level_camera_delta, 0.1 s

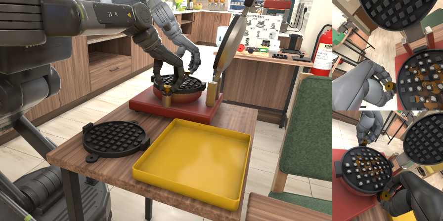R 14 251 733, -1 100 0, 95 1 31, 18, tips 15 31 124, 21 65 126, 4 63 125, -12 59 122, -28 61 109. L 94 251 926, 0 100 0, -100 0 0, 18, tips 14 -30 124, 22 -64 125, 4 -63 125, -12 -59 122, -27 -60 109. Base. Camera 1116, 2 42 91, 100 -5 0

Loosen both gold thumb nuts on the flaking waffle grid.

R500499501501458499485t503522492i499484495m501495498r500500500l500500500 L501500500501457500485t505475491i499514495m501508497r500500500l500500500 B500500500
